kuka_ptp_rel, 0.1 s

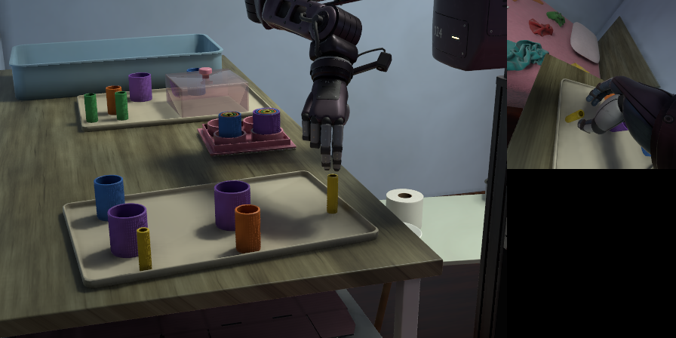R joints 81 16 -97 119 51 -60 49, 367 130 92, 0 0 -100, 45 89 0, 35, tips 13 15 105, 20 63 105, 6 63 105, -8 34 56, -18 33 50. Torso joints 633. Base. Camera 745 1162 475, -22 -91 -34, -97 24 -2

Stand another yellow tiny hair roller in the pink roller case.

PTP_REL {A1 -0.80, A2 0.14, A3 -0.45, A4 -0.40, A5 -0.87, A6 0.45, A7 -0.25}
GRIP(27.9)
SET_thumb({thumb_x -0.1, thumb_y 4.8, thumb_z -0.1})
SET_index({index_x 0.0, index_y -5.0, index_z 0.0})
SET_middle({middle_x 0.0, middle_y -4.1, middle_z 0.5})
